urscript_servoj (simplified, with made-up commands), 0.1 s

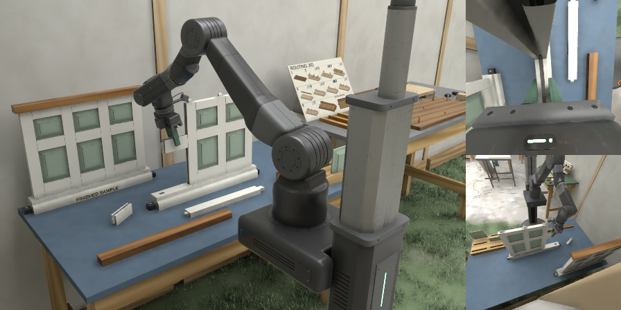R joints -9 60 59 -17 64 106, 712 -21 242, 0 -26 -97, -100 0 0, 20. Torso joints 519. Base. Camera -674 817 821, 73 -58 -37, -63 -78 0
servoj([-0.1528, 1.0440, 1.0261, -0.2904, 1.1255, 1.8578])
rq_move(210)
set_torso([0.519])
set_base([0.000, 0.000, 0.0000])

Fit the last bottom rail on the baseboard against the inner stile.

servoj([-0.1521, 1.1184, 1.0425, -0.3045, 1.0353, 1.8869])
rq_move(255)
